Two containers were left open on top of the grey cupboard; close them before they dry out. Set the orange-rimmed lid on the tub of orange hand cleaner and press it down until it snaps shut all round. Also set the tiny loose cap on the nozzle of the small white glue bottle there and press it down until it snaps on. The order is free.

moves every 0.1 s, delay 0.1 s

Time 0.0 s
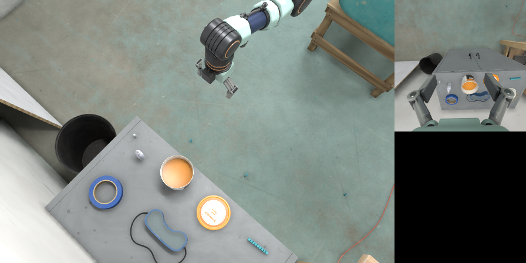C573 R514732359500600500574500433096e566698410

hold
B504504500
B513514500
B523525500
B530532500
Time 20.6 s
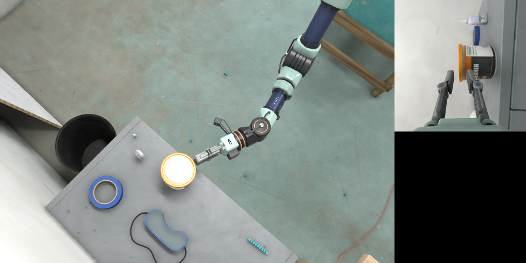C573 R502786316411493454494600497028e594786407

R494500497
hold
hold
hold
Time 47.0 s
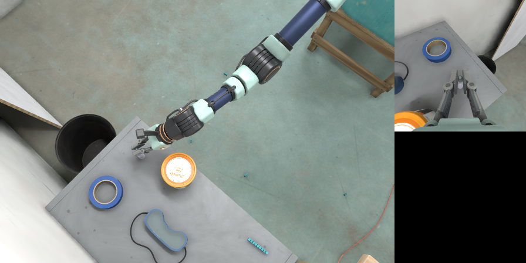C573 R451782324426564481473497596010e552750384

hold
hold
R500502500
R500503500500500500514
R500503500
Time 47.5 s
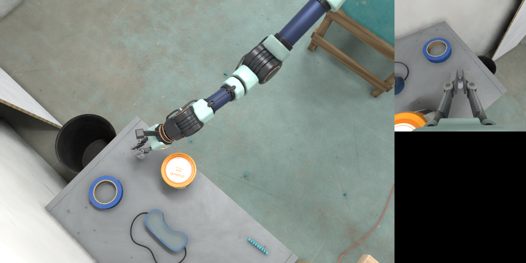C573 R451782324426564481473497596010e552750384

hold
hold
R501499500
R505491502
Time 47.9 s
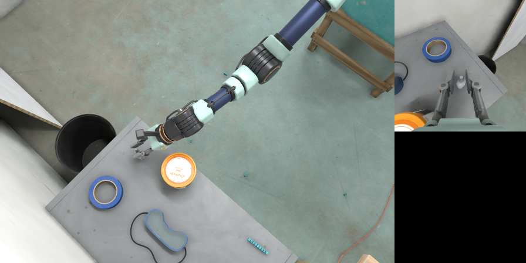C573 R451783324426564481473497596024e552750384

R510482503
R517476505
R522473506500500500540
R529472509500500500540
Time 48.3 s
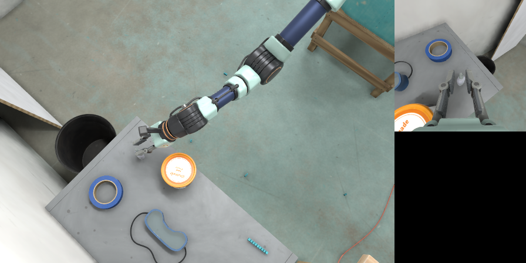C573 R456775325426564480472498596024e556756386

R534471510500500500540
R539471512500500500540
R538474511501501500540
R524483508501501500534
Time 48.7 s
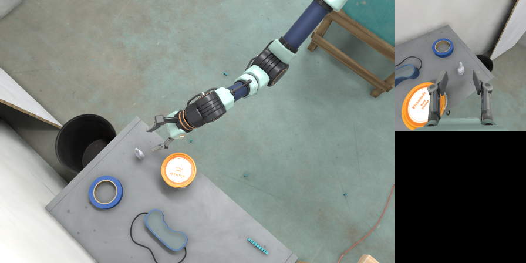C573 R471763329425563479472498596069e563764388

R509494503
hold
hold
hold
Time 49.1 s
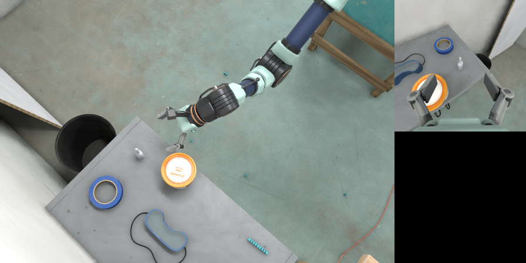C573 R475761331425563481473497596096e564764388

hold
hold
hold
hold
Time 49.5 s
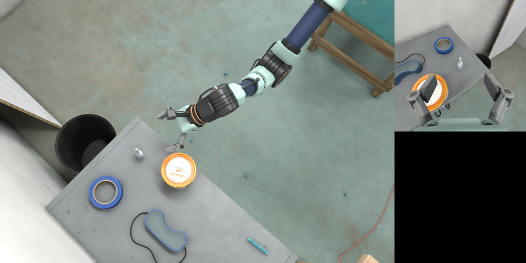C573 R475761331425564481473497596096e564764388

hold
hold
hold
hold
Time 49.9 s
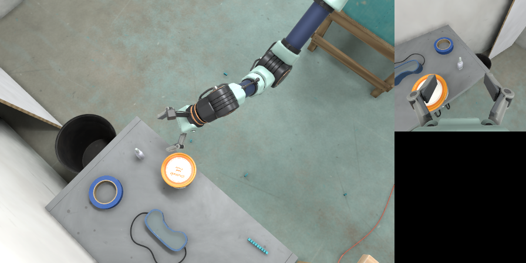C573 R475761331425564481473497596096e564764388

done
